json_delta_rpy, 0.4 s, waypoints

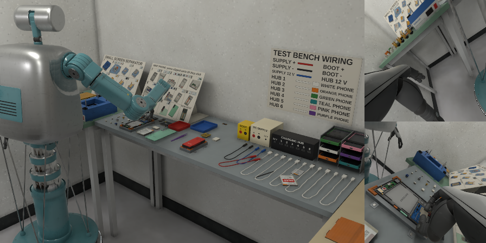R 463 -311 833, -8 3 -100, 26 96 0, 5, tips 18 32 107, 18 61 108, 7 43 65. L 80 305 720, 0 0 -100, -100 -1 0, 96, tips 15 12 123, 21 -106 124, 4 -106 125. Base. Camera -1157 -1361 1543, 83 42 -36, 45 -89 -1

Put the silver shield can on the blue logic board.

{"right": {"position": {"x": -1.8, "y": -3.3, "z": -9.7}, "rotation": {"roll": -0.1, "pitch": 0.2, "yaw": 0.0}, "grip": 0.00, "thumb": {"thumb_x": 0.4, "thumb_y": 2.6, "thumb_z": -1.6}, "index": {"index_x": 1.2, "index_y": -3.6, "index_z": -1.8}, "middle": {"middle_x": 0.0, "middle_y": 0.0, "middle_z": -0.1}}, "left": {"position": {"x": 0.1, "y": 0.1, "z": -0.1}}}
